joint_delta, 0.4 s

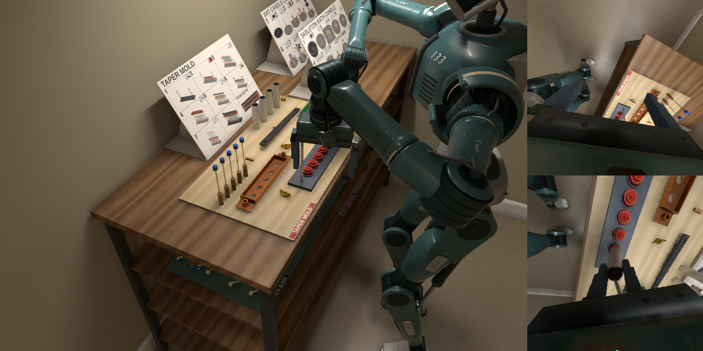R joints 96 40 -107 129 -106 74 -13, 367 -108 989, 20 6 -98, 94 26 21, 26. L joints 116 78 -93 118 -75 107 -51, 350 349 1158, 0 0 -100, 100 -7 0, 110. Torso joints 465. Base. Camera 281 1065 1742, 21 -73 -65, -97 -23 -5

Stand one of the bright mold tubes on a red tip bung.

R497496500488505498492488 L500500500500500500500500 B500500500
